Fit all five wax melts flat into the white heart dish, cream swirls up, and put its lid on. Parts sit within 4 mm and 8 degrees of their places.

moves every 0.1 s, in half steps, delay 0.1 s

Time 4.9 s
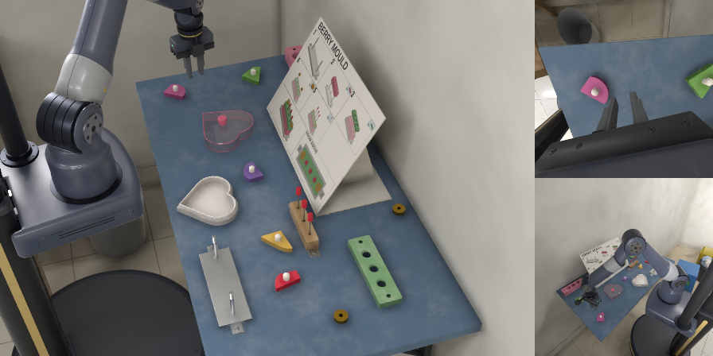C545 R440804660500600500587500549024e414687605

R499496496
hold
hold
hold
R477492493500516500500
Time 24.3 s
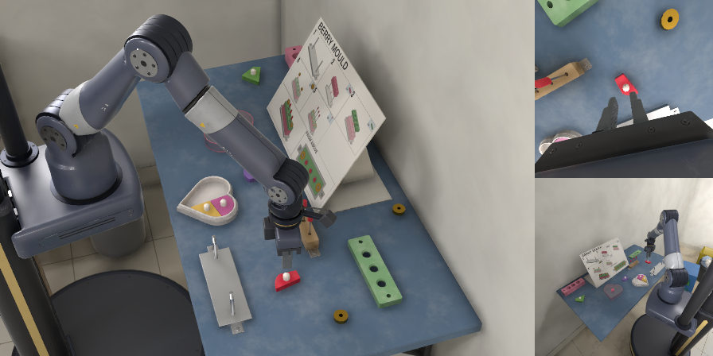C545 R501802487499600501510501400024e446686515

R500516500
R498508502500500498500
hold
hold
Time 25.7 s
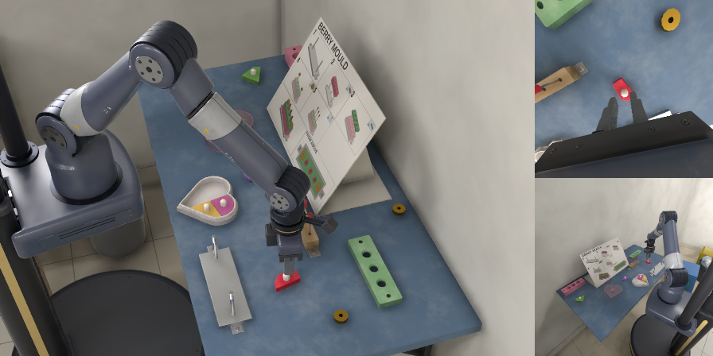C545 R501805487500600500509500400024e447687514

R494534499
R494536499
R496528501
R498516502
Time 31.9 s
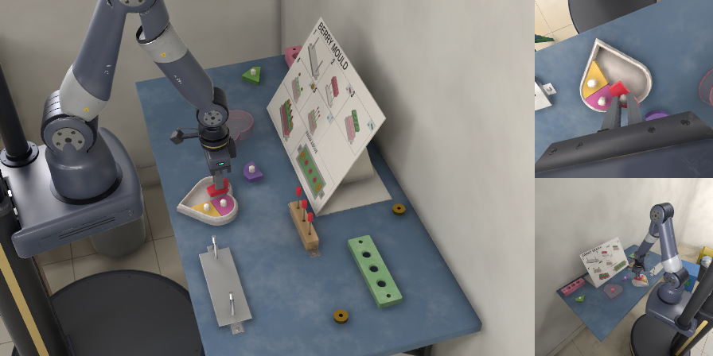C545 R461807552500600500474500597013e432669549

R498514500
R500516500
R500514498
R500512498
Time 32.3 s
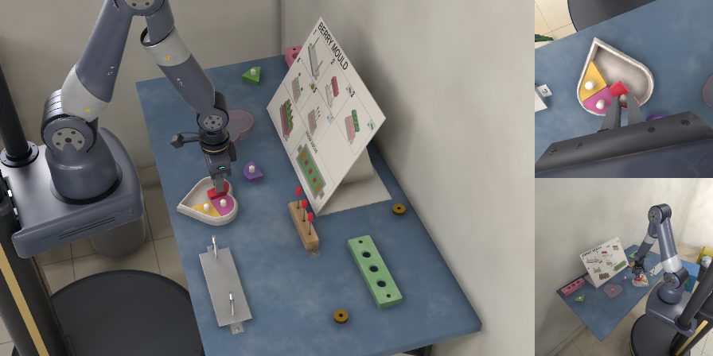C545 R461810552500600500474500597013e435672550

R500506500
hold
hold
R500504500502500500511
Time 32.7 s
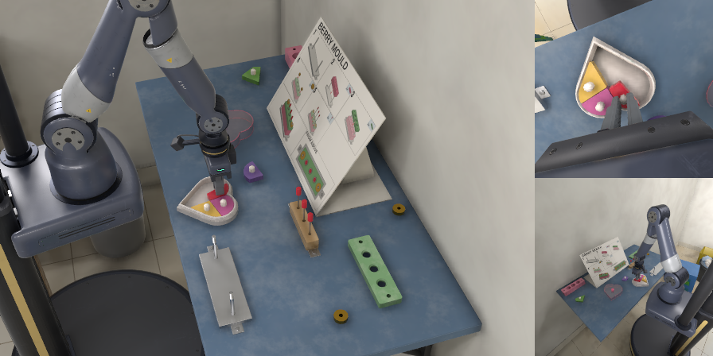C545 R461811552500600500474500597013e436672550

hold
hold
hold
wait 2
R500474500
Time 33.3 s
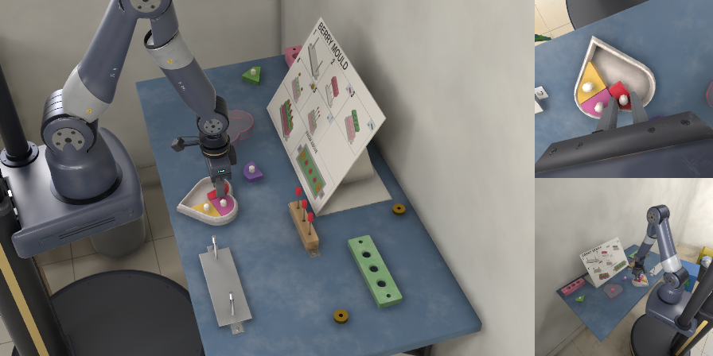C545 R461812552500600500474500597024e436672549

R501450506
R502446528
R509456557500502500500
R513472587498504500500
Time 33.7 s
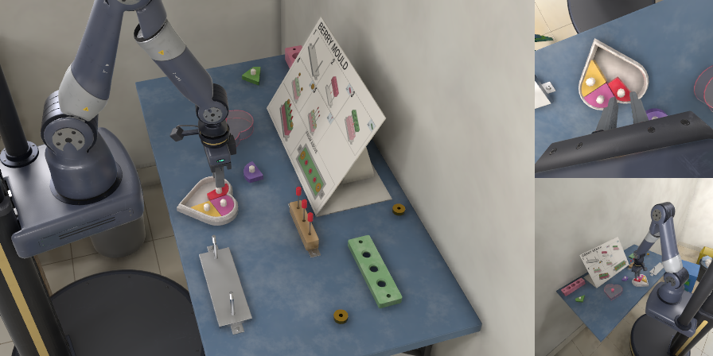C545 R462802557500600500474500597024e426667552

R516486609500504500500
R517494617500504500500
R517496617500506502500
R518496619502506500500
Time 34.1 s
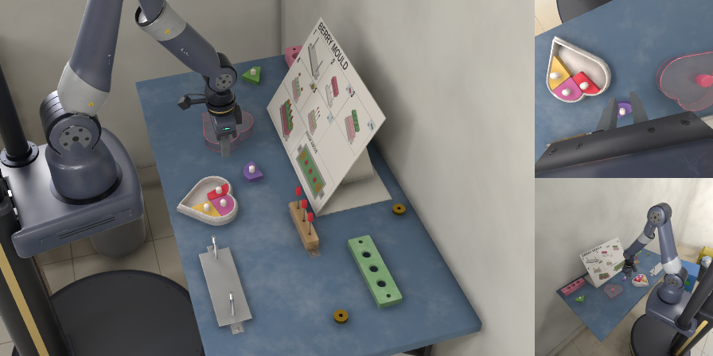C545 R466799584500600499478501598024e426669564

R516496617502506500500
R516496619502506500500
R518496619502506500500
R517496617
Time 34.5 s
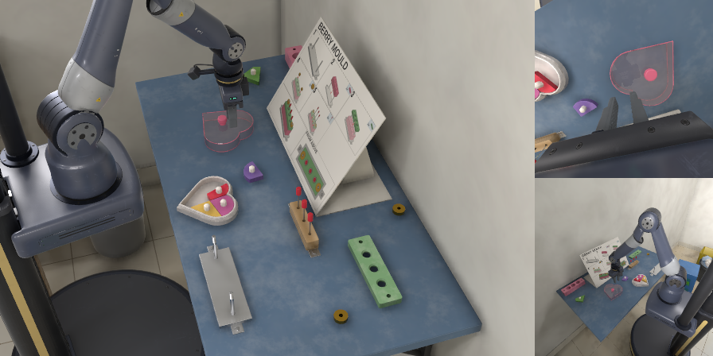C545 R469798607500600499482501598024e427674577

R517496617502504500500
R517496617502506500500
R517496617502506500500
R517496615500506500500
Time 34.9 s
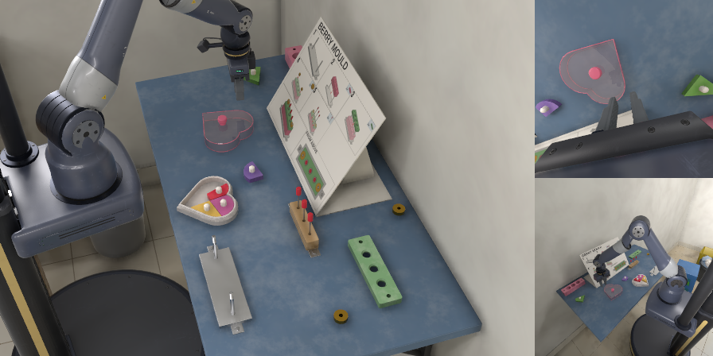C545 R474797637500600500486500599024e429683590

R517494617500506500500
R517496617502504500500
R517500611502504500500
R514514593502504500500
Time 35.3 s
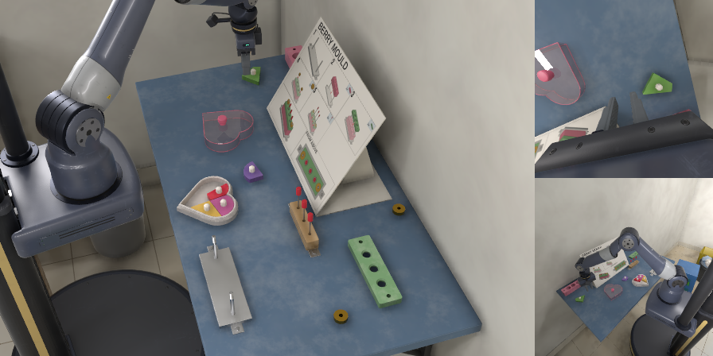C545 R477797662500600499490501600024e432698604

R510528569
R506530538
R502524512
R500514500
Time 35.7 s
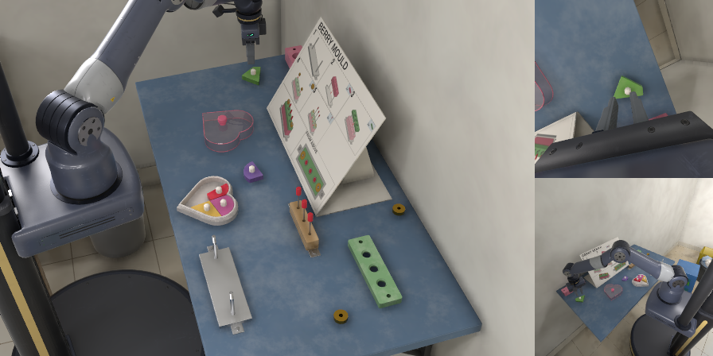C545 R479803673500600499491501600024e434709610

R500508498
hold
hold
hold
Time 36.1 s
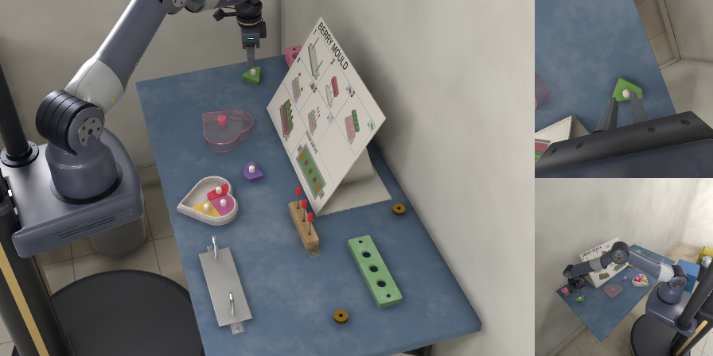C545 R479804673500600500491500600024e434709611

hold
hold
R499496496
hold
R499498496
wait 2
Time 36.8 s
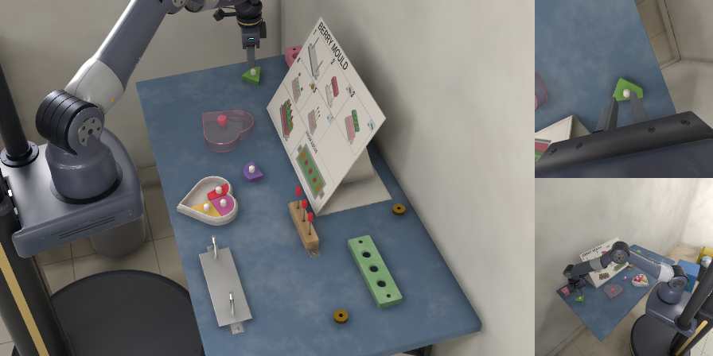C545 R479804672500600500491500600024e434709610

R504516501
R507534507
R505538505
R502528500
R500516498
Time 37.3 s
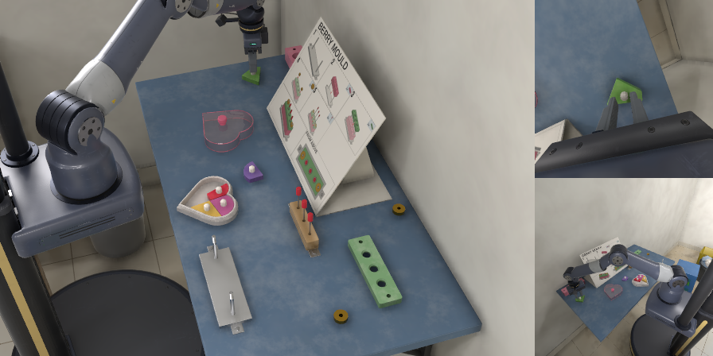C545 R480811674500600500491500600024e435715612

R500508498
hold
hold
hold
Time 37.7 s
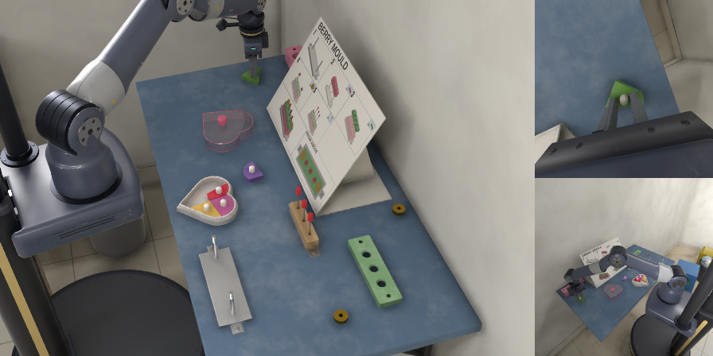C545 R480813674500600500491500600024e436715613

R500496498500502500476
hold
hold
hold
hold
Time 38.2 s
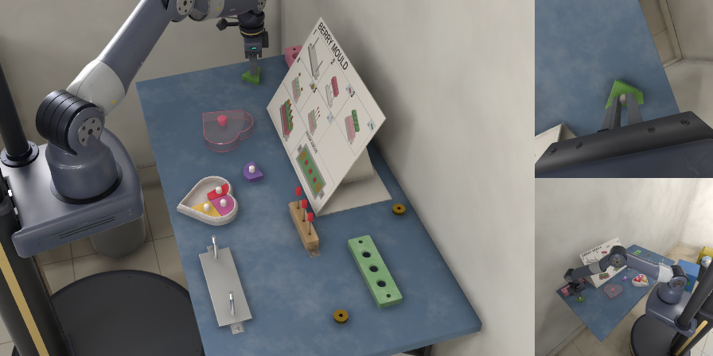C545 R480813674500600500492500600013e436715613

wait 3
R497476494500494500500
R496454486500488500500
R490446457502474500500
R481454426500460500500
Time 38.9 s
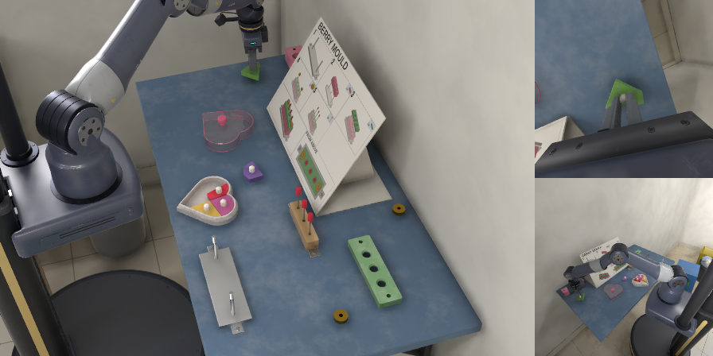C545 R479805669500600500481500598013e434707609

R474462405500450500500
R472474391500442502500
R471480387500436502500
R471480385498432500500
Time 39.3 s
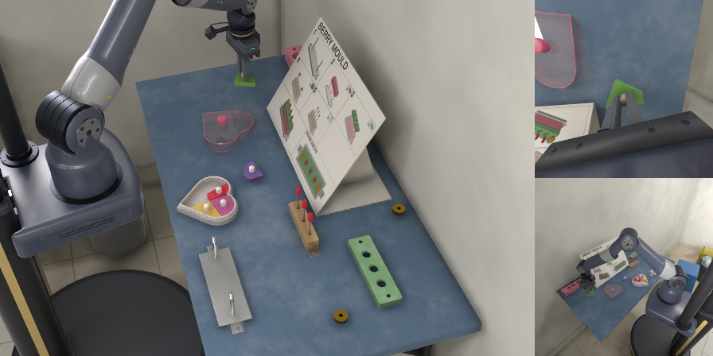C545 R473799647500600501442499581013e430688596

R469482385498430500500
R469484387500428500500
R471488385500426500500
R471490385498426500500
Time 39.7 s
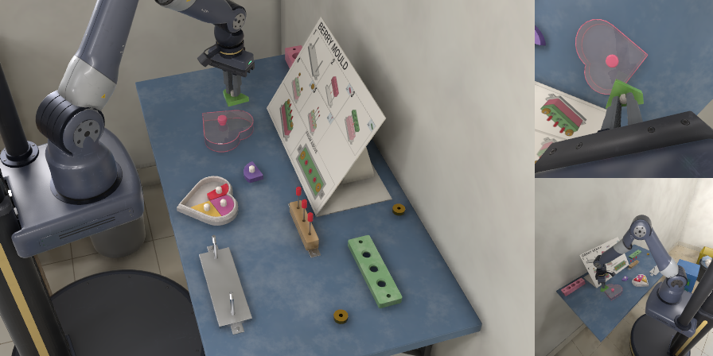C545 R467796622500600501408500539013e425675582

R471494385498424500500
R469494385500424500500
R469494385500424502500
R471494385500424500500
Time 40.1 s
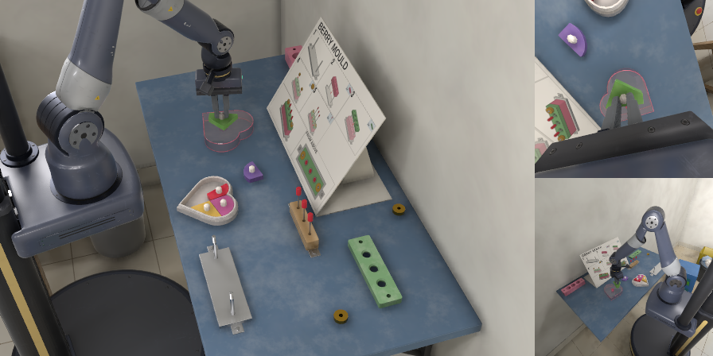C545 R460795597500600501402500482013e420667568

R471496387500426500500
R471496387498428500500
R471496387498432500500
R471496387500434500500
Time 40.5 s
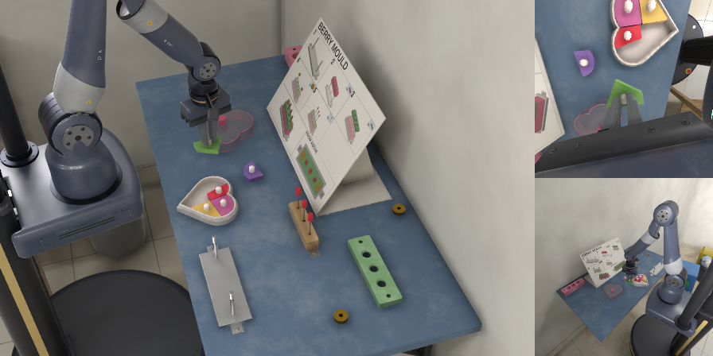C545 R453794572500600501425500434013e415662555

R471498389500440500500
R474506397498446498500
R480526422498456498500
R489544451498468500500
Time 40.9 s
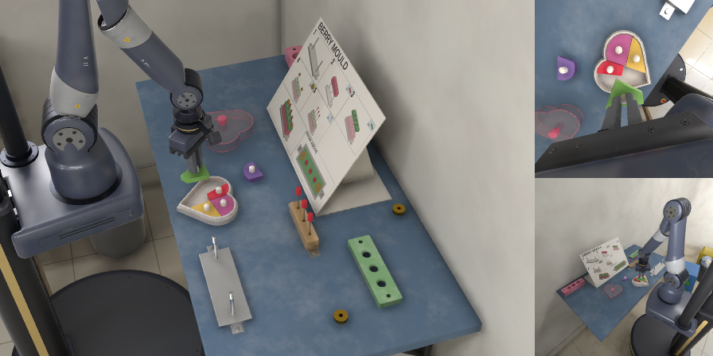C545 R447797551501600501457501410013e413661547

R496550476498482500500
R501546492
R500528498500500500500
hold
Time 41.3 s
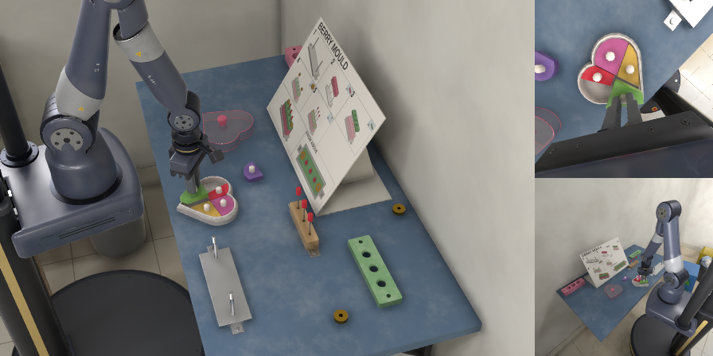C545 R447806548500600500465500406013e425666546

hold
hold
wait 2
R500500502
R502502502
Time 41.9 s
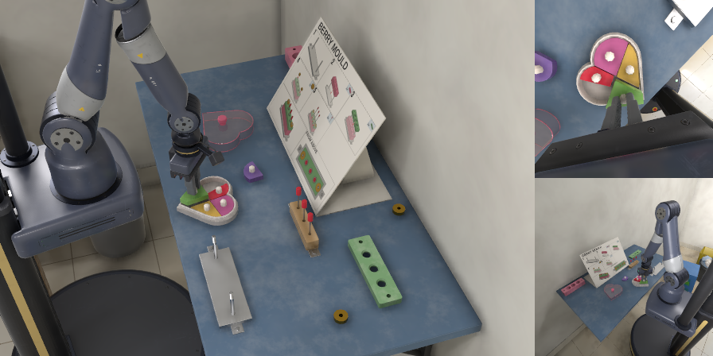C545 R447806548500600500465500406013e425666546

hold
R500500500
hold
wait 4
R500500500500502500500
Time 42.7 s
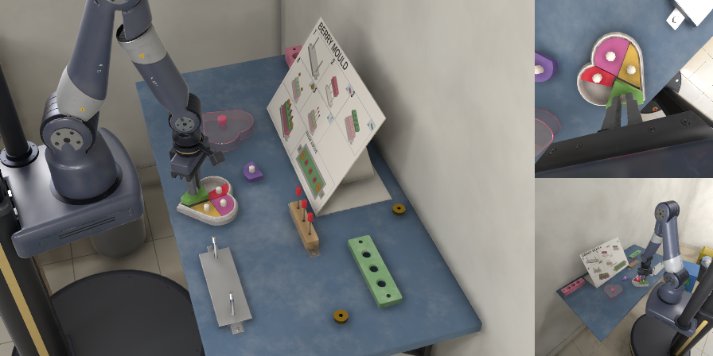C545 R447806548500600500465500406013e425666547

R502500500
R502506500500502500500
R500512500
R500514500
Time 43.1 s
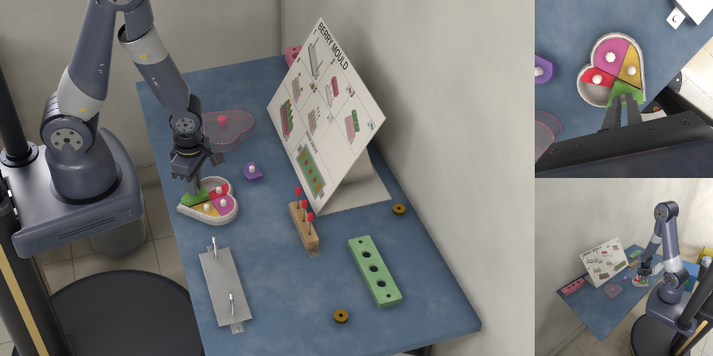C545 R448808548500600500463500407013e427667547

R500516500
R500516500
R498512500
hold
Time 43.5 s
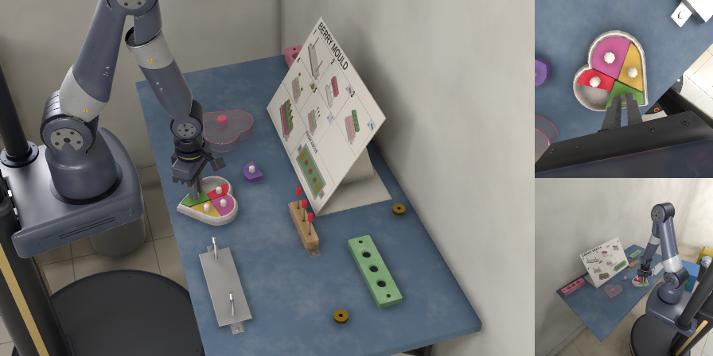C545 R448811548500600500463500407013e432669547

R500502500
hold
hold
R500502500500500500511
hold
